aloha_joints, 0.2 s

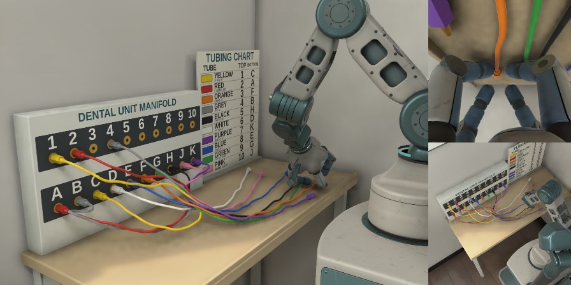R joints 86 -97 34 127 48 19 38, 378 -351 847, 2 -71 -70, 72 -47 50, 30, tips 0 -24 157, 24 0 156, 0 25 158, -25 0 158. Torso joints 561. Camera -70 745 1212, 58 -79 -23, -81 -59 -1
[1.502, -1.688, 0.601, 2.220, 0.836, 0.330, 0.655, 0.19, 0.000, -0.024, 0.157, 0.024, 0.000, 0.156, 0.000, 0.025, 0.158, -0.025, 0.000, 0.158, 0.561]

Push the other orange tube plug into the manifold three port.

[1.497, -1.683, 0.600, 2.213, 0.836, 0.335, 0.649, 0.21, 0.000, -0.029, 0.158, 0.029, 0.000, 0.158, 0.000, 0.025, 0.158, -0.025, 0.000, 0.158, 0.561]
